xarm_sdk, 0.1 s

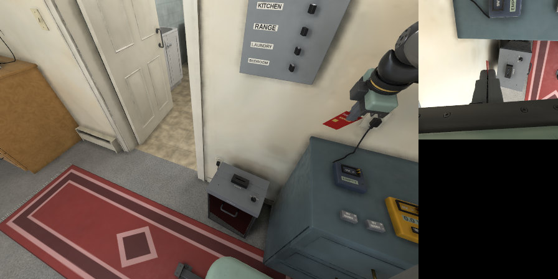R 535 -24 1128, 34 -2 -94, -94 -10 -33, 0. Base. Head 25 45. Camera 6 185 1423, 64 30 -71, 42 -91 0
arm.set_servo_cartesian([534.8, -24.2, 1127.7, -160.4, -2.9, -84.9])
arm.set_gripper_position(0)
base.move(0.0, 0.0, 0.0)
head.move(25.0, 45.1)

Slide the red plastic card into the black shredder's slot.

arm.set_servo_cartesian([534.9, -24.5, 1127.6, -160.4, -2.9, -84.9])
arm.set_gripper_position(2)
base.move(-3.0, 47.4, -0.2)
